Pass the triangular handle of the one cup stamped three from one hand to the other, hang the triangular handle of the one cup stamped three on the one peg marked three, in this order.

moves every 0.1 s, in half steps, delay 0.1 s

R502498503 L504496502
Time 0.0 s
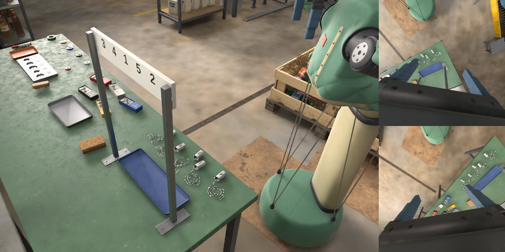C540 R532595578500600500497500400110e576571693 L571579438500600500497500400110e685557393

R499510493497506500500
R494530476496514498494 L502498503
R487552460494522495500
R478566446491528495497e464526467
R476574440489532496500e465526464
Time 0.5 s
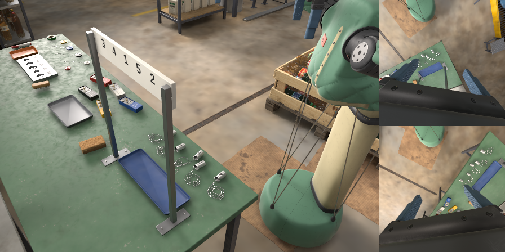C540 R529604571503600496484497401101e573574690 L571579438500600500497500400110e685557393

R478576436488532497496e462532461
R479578438488534497500e459538461
R479578438488534494496e460538458
R478578439488534494500e461538457
R477580434488534497497e462540454
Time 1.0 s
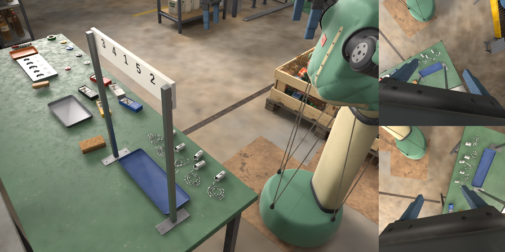C540 R521628551505599484451489414093e562583679 L571579438500600500497500400110e685557393

R475578436488534497500e462544454
R475578436488534494496e463544453
R474580434488536494500e465544451
R474578434488536497496e466544450
R474578437488534497500e468544449
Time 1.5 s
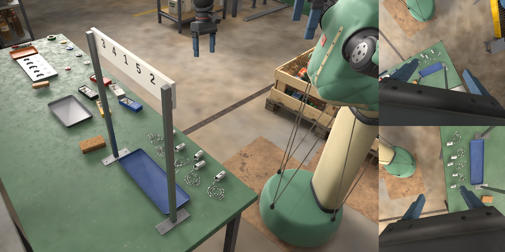C540 R515649534503597474427484433082e555591670 L571579438500600500497500400110e685556393

R475576438486534495496e470546448
R475578436488534494500e471548446
R473578435488534497497e472548441
R474576437488534497500e473548440
R474576437488534494496e475552438
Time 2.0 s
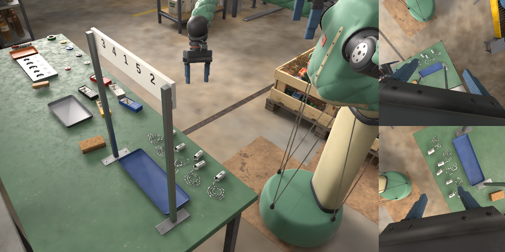C540 R506673515497593463408483464075e547603655 L571579438500600500497500400110e685556393

R474578437488536494500e477550434
R474578437488536497496
R474576437488534497500
R471576436488534497497
R471576439489534496500
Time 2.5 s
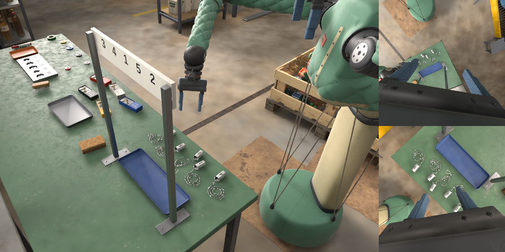C540 R498695497489589455401486497064e542615639 L571579438500600500497500400110e685556393

R473580435489536496496
R472576438488536497500e492550415
R473576440488534497500
R473580442489534496500
R476582450489534496500
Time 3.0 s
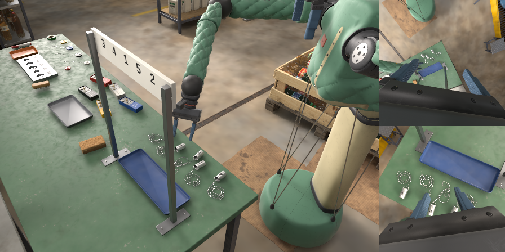C540 R491716480479585452404492528060e541625623 L571579438500600500497500400110e685556393

R480582458490532497500
R483584465490528497497
R488568474492522499497
R491554482494518499500
R494528489496512501500e509532465
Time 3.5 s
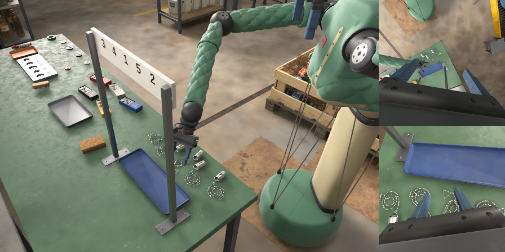C540 R486738470471583452414499551057e542640607 L571579438500600500497500400110e685556393

R499512498
hold
hold
hold
hold
R504496502
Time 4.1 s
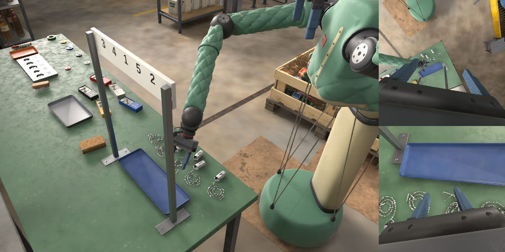C540 R485741469469582452416500554057e542643604 L571579438500600500497500400110e685556393

R505494504
R505492504
hold
hold
R502496503
R502498503500500500460
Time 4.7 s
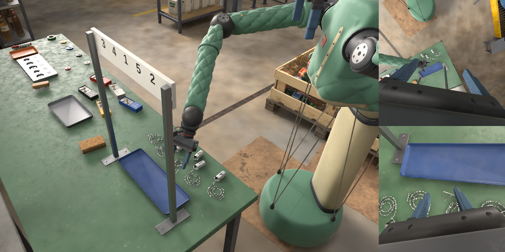C540 R485740469468582452416500554057e542642605 L571579438500600500497500400110e685556393

R502500503500500500460
R504504502500502500460
R503508500500502500481
R503508500
R504506499
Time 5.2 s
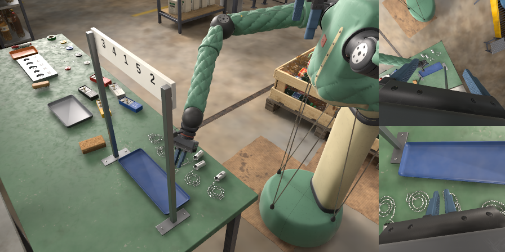C540 R485742469468582452417500555013e543643604 L571579438500600500497500400110e685556393

R506508501
R504508502
R503506500
R503508500500502500500
R504508502
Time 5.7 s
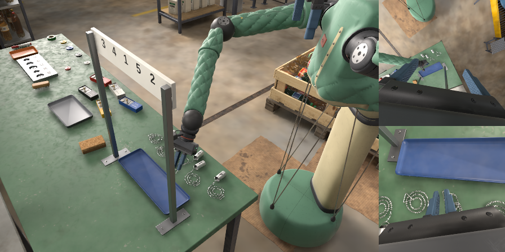C540 R485745469468582452416500555013e543645603 L571579438500600500497500400110e685556393

R504508502
R503506500
R503506500
R504506502
R504508502
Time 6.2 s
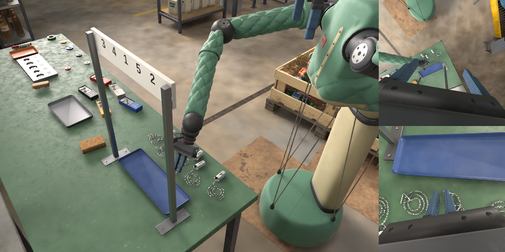C540 R485749468468582453417500556013e543648602 L571579438500600500497500400110e685556393

R504508502
R504508502
R504496502
hold
hold
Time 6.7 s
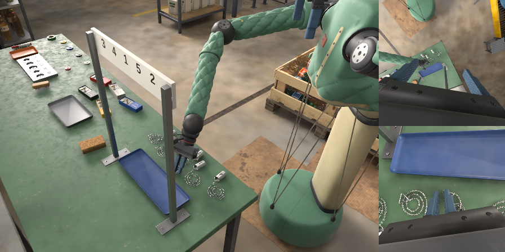C540 R486750468468582452417500556013e543649602 L571579438500600500497500400110e685556393

R502496503
hold
hold
R502498503
R502500503500500500487
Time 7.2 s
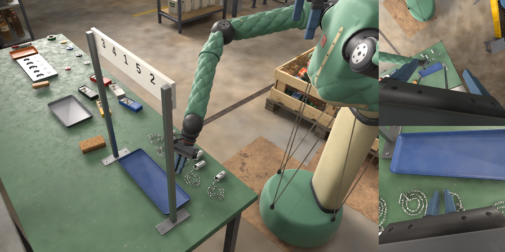C540 R486750468468582453417500556013e543649602 L571579438500600500497500400110e685556393

hold
hold
hold
hold
hold
R503482500498500497500 L494502512500502503497
